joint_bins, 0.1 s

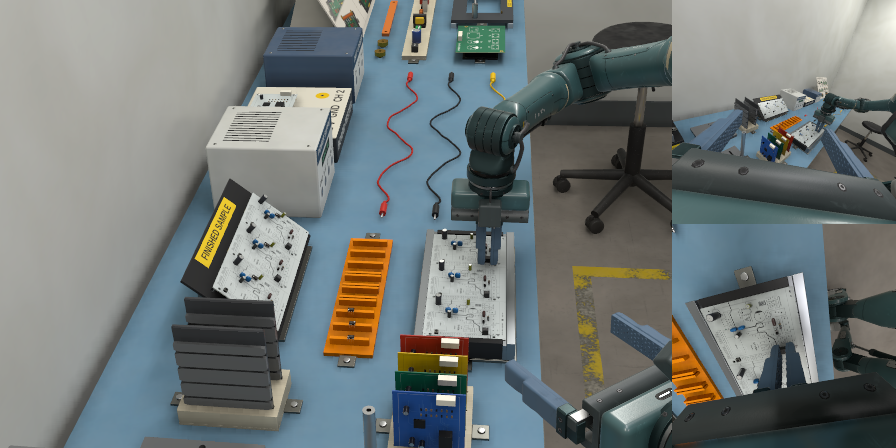R joints 46 54 -60 122 -114 96 155, 366 -216 47, 0 1 -100, -100 8 0, 7. L joints -3 33 52 124 -61 87 -37, 335 330 320, 55 -83 -7, -83 -55 0, 110. Torso joints 381. Base. Camera 467 989 881, 9 -84 -54, -100 -7 -5

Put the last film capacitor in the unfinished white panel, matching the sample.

128 128 128 128 128 128 128 1 128 128 128 128 128 128 128 255 128 128 128 128
